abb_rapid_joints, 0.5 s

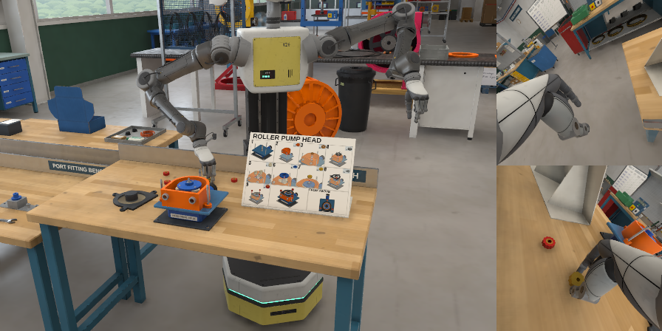R joints -33 64 -20 125 -164 31 -145, 242 -337 869, 0 0 -100, 97 26 0, 15, tips 15 28 134, 16 73 135, 7 47 69, -11 45 61. L joints 4 111 -36 131 40 -29 72, 486 477 1159, 0 -1 -100, -100 0 0, 24, tips 14 -23 134, 16 -79 135, 7 -47 80, -11 -44 72. Torso joints 918. Base. Camera 2111 -485 1638, -92 16 -35, 18 98 -2
T_ROB_R: MoveAbsJ [-33.4,64.3,-19.7,125.4,-163.8,31.0,-144.7], vmax, fine, tool0;
T_ROB_R: g_MoveTo 15.3;
T_ROB_R: Set_thumb [14.9,28.5,134.0];
T_ROB_R: Set_index [16.3,72.9,134.9];
T_ROB_R: Set_middle [6.8,47.1,69.3];
T_ROB_R: Set_ring [-10.9,45.0,61.4];
T_ROB_L: MoveAbsJ [3.8,111.1,-35.7,131.1,40.2,-29.0,72.4], vmax, fine, tool0;
T_ROB_L: g_MoveTo 24.3;
T_ROB_L: Set_thumb [13.9,-22.5,134.3];
T_ROB_L: Set_index [16.1,-79.0,135.5];
T_ROB_L: Set_middle [6.8,-47.0,79.9];
T_ROB_L: Set_ring [-10.8,-43.7,71.6];
Set_torso [918.1];
Set_base [0.0,0.0,0.0];

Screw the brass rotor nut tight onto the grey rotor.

T_ROB_R: MoveAbsJ [-37.5,68.1,-9.4,133.6,-155.7,37.4,-145.3], vmax, fine, tool0;
T_ROB_R: g_MoveTo 0.5;
T_ROB_R: Set_thumb [15.0,40.4,130.6];
T_ROB_R: Set_index [17.7,62.1,132.1];
T_ROB_R: Set_middle [6.8,48.1,67.3];
T_ROB_R: Set_ring [-10.9,47.0,60.4];
T_ROB_L: MoveAbsJ [3.8,111.0,-35.7,131.1,40.2,-29.1,72.3], vmax, fine, tool0;
T_ROB_L: g_MoveTo 24.2;
T_ROB_L: Set_thumb [14.0,-22.6,134.9];
T_ROB_L: Set_index [16.6,-79.0,134.9];
T_ROB_L: Set_middle [6.8,-47.2,80.6];
